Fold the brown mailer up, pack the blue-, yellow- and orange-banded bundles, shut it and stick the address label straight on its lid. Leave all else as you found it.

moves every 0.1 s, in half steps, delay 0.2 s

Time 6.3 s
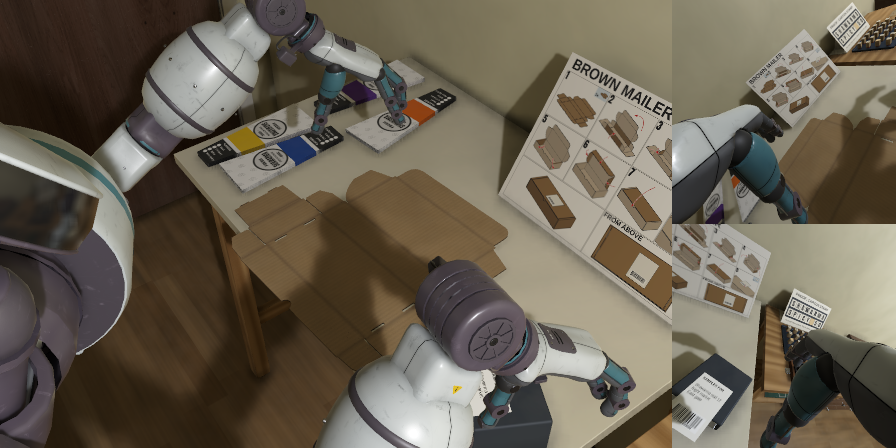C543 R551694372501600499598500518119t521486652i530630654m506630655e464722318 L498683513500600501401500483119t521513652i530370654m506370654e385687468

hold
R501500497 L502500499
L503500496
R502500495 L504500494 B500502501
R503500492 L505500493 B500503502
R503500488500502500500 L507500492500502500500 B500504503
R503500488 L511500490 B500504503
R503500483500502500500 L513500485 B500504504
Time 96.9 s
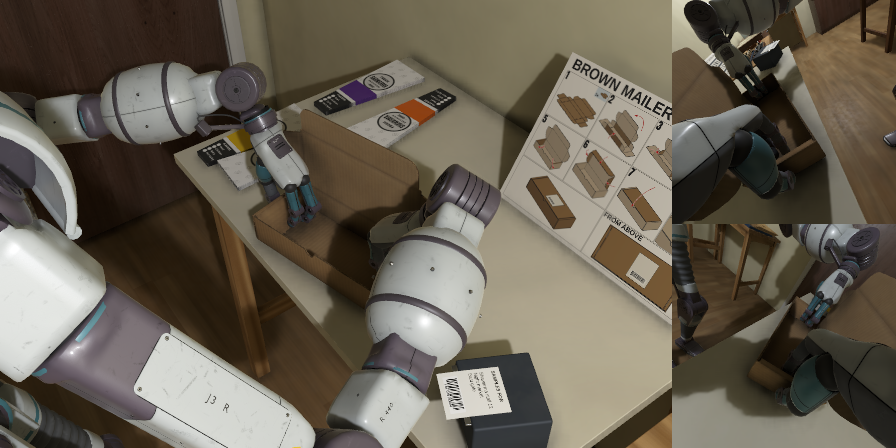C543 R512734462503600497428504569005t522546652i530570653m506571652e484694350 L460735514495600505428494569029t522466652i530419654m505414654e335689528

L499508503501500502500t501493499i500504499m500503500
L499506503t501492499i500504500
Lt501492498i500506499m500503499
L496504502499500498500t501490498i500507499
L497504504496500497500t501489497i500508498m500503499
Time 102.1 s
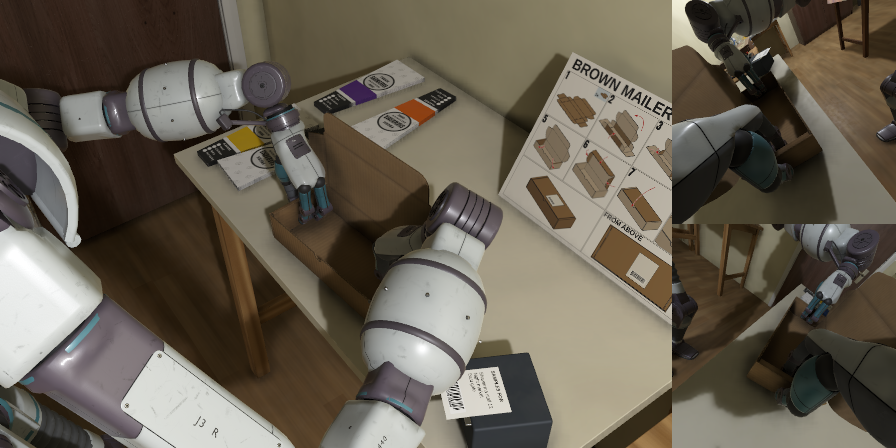C543 R513733454503600496439505579005t522545652i530569653m506571652e481695340 L468736514497600504439495579004t522455652i530431653m506430651e347688529

hold
hold
R501498502t502515495i499491496 L499504498t501484495i499507498
Rt501505499i500497499m500499500 L500500500t500495498i500502499m500501499
R503496501t500499500i500501500m500501500 Lt500501500i501500500m500499500
L502500499i500499500
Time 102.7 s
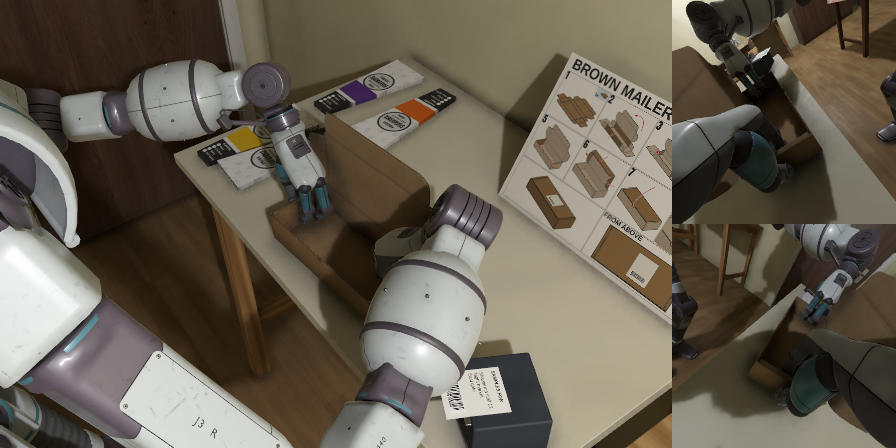C543 R513734454503600496439505579005t522545652i530570653m506571652e481695340 L468736514497600504439495579004t522455652i530431653m506430651e347688529

R502496499t500499500i500501500m500501500 L500498500i500499500m500499500
Rm500501500 Lt500500499i500499500m500498500
R500498500t500498500i500503500m500503500 L500498500t500502500i500497500m500497500
R500494500t500493500i500508500m500507501 L500494500t500508500i500490500m500492501
R500476500t500492501i500509501m500508502 L498476501t499512501i499484500m500487502
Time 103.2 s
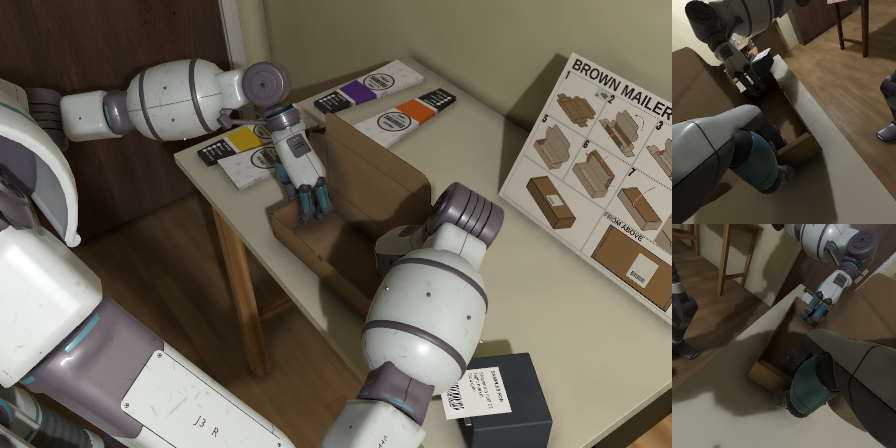C543 R514733454503600496439505579010t522543652i530572654m506573652e482695340 L468735514497600504439495579009t522458652i531429654m506428651e347688529

R501456497t500494501 L496454502t499513501i499485501m500485503
R502436495 L496434502t500513501i500487501m500485502
R503430492e517486503 L494428505t500512501i500489501m500486502
R505432491501502502500m500501501 L480434518499498498500t500512500i500489500m500487500
R506444488501506502500 L462446536496494497500t500512500i500489500m500488500
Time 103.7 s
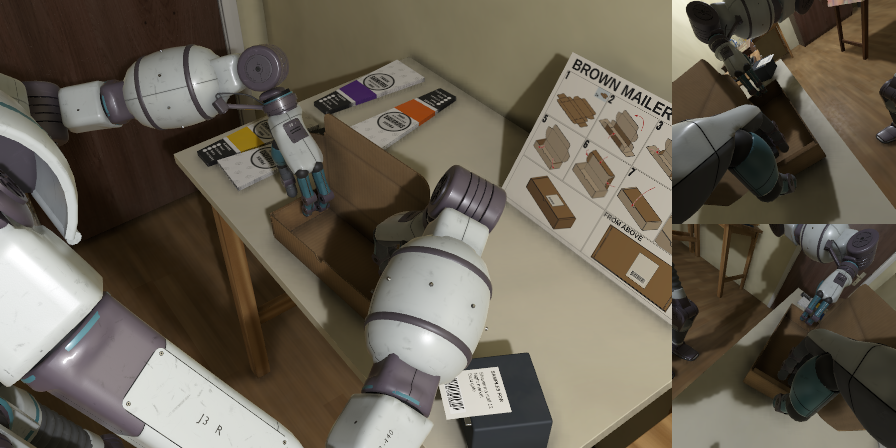C543 R514723453504600496439505579026t521535653i530581654m506581654e484693339 L467725514497600504439495579044t521474653i530409654m506409654e347686532

R507456483503514501500 L433460563494488496500t500512500i500489500m500489500
R508458479503524501500 L411464587490482494500t500512500i500489500m500489500
R508462470504534500500 L398470598489480492500t500512500i500489500m500489500
R508462465507542501500 L402476591489480492500t500510500i500490500m500490500
R511466457509550500500 L426484569493486495500m500495500
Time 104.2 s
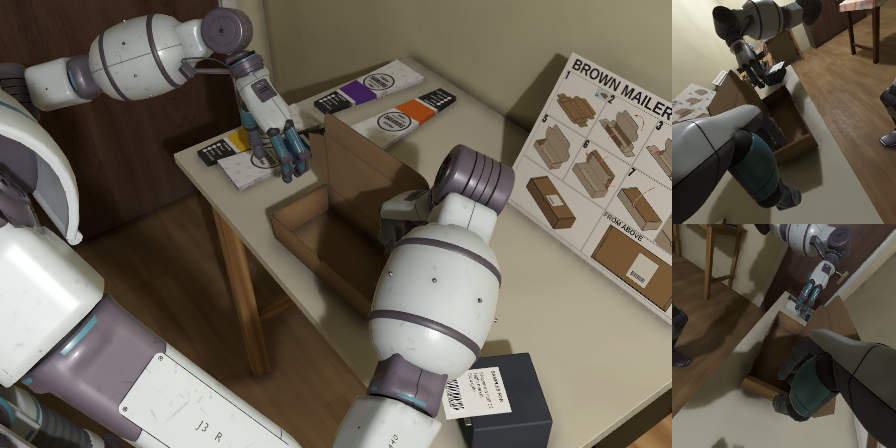C543 R516710449502600498449503586027t521535653i530581654m506582655e486690336 L453713528501600500432501573080t521492653i530392655m505390654e332679537

R513470454511556499500e450514433 L458494542496492497500
R515474453511558499500e440518435 L489500523
R513478454511558499500e437520443 L507502514498502501500
R512480456511560499500e434520450 L519500516500504500500
R510486455511560499500e427526459 L524504517501506502500
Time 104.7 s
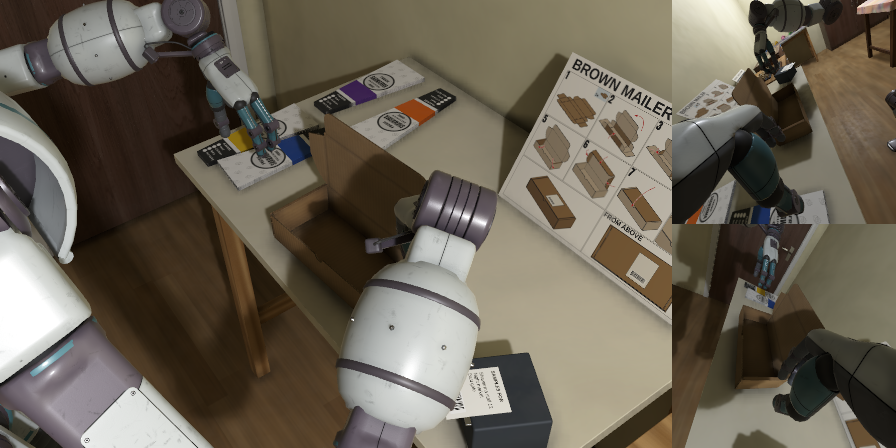C543 R519701439503600506493495600027t521535653i530581654m506582655e476693320 L441709541506600495426508567096t521500653i530384655m505383654e314672538

R510484455511560499500e424530472 L531502523501508502500
R510486455510558497500e423534484 L534504526501508502500
R512490456510556497500e424536494 L541506529503510501500
R510492460508552498500 L550506534503514501500
R505494473504534500500 L567510548504520503500
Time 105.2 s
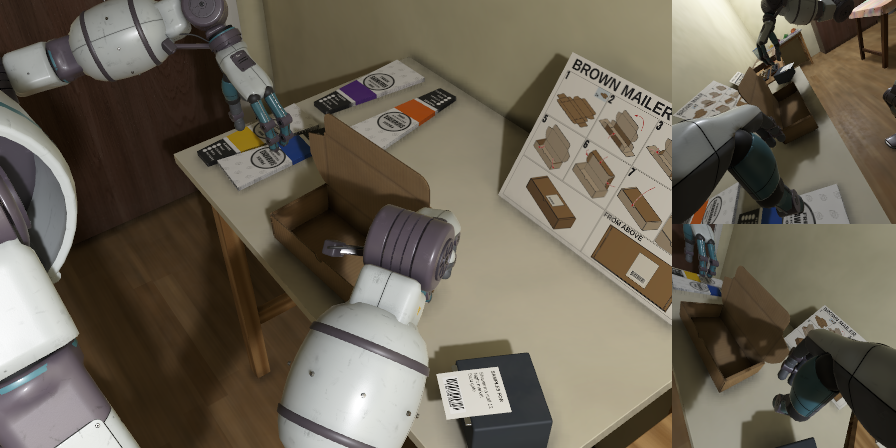C543 R522697428508599513543485589027t521535653i530581654m506582655e458699311 L448710546505600495430507571096t521500653i530384655m505383654e323673540

L588514562506526504500
L607522571507532505500
L609524570507532505500
L573516545506522504500
L527504518
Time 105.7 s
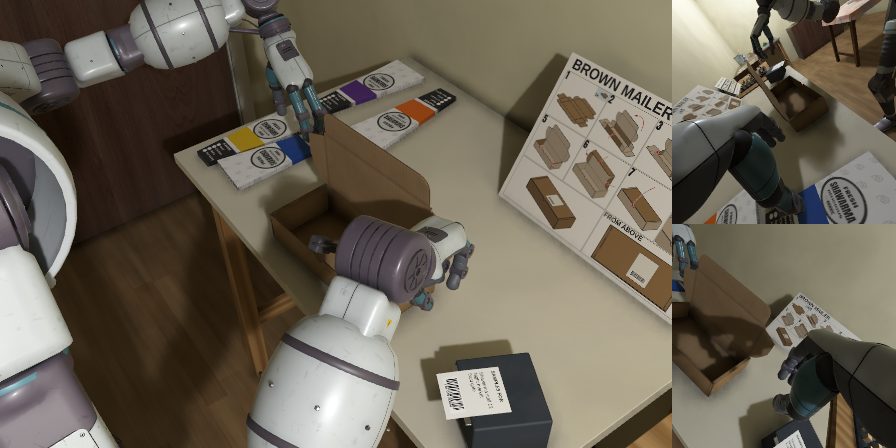C543 R523696423510598514560483578027t521535653i530581654m506582655e448704312 L467714561502600497447504585096t521500653i530384655m505383654e352672543

hold
hold
R500500500
hold
hold
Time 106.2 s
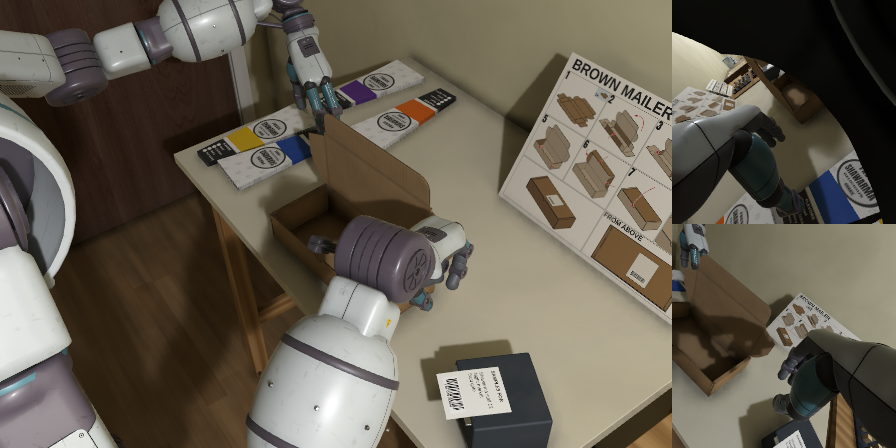C543 R522696423511598514560482578027t521535653i530581654m506582655e449704312 L473715565501600499453501588096t521500653i530384655m505383654e366668543

R503502501 L503502501
R503502501 L503502501
hold
hold
hold
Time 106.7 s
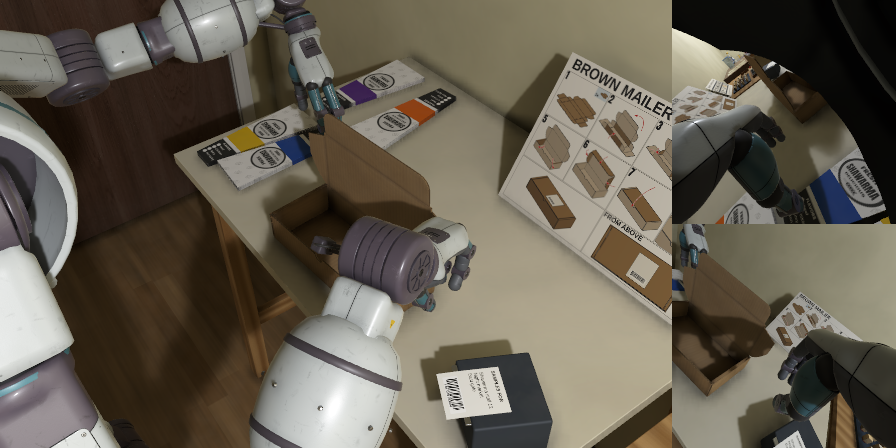C543 R523696423510598514560483578027t521535653i530581654m506582655e449704312 L474715565500600499453501588096t521500653i530384655m505383654e367668543

B504501500
R500500500 B515503500
B530507500
B542509500
B545510500
